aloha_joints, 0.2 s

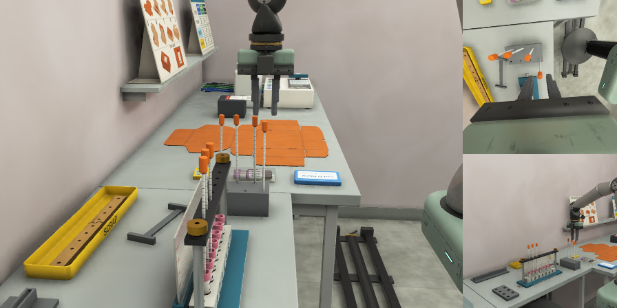R joints 20 10 12 107 -2 63 -97, 474 -72 238, 0 0 -100, -100 0 0, 26. Torso joints 533. Camera 451 895 442, 9 -95 -30, -100 -9 0
[0.354, 0.176, 0.213, 1.870, -0.040, 1.101, -1.699, 0.24, 0.533]

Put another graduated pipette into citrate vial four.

[0.350, 0.188, 0.213, 1.893, -0.044, 1.068, -1.693, 0.24, 0.533]
